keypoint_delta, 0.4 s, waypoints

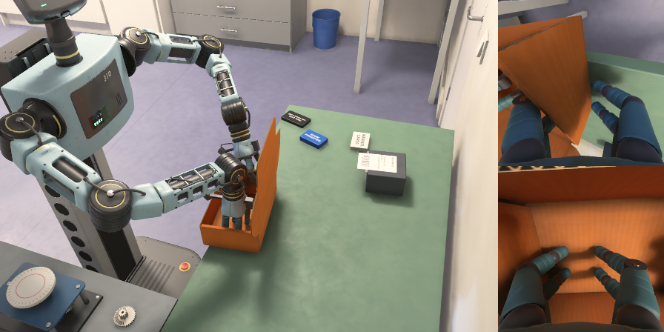R -97 953 835, 0 100 1, 28 -1 96, 34, tips 19 -25 131, 19 26 131, -19 27 131, -19 -24 131. L -48 936 1007, 23 84 -50, 38 39 84, 36, tips 18 24 131, 19 -29 131, -19 -24 131, -19 24 131. Base. Camera 1770, -4 65 75, 100 7 0

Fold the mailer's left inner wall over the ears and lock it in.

R500510500497500491502501508t500499500i500507501m500501500r500497501 L502502500496497496502503507t500491500i500499499m500500500r500491500 B500500500
